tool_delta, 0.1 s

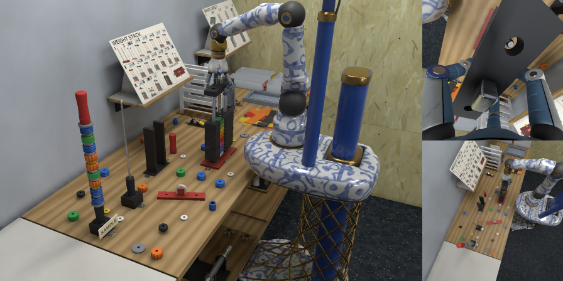R 25 625 1658, -3 100 1, -90 -3 43, 35, tips 0 -37 146, 14 14 143, -14 14 142. Base. Camera 955, 0 46 89, 100 0 0

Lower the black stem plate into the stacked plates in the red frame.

R500499508500500500485t500514497i497492497m503492497 B500500500
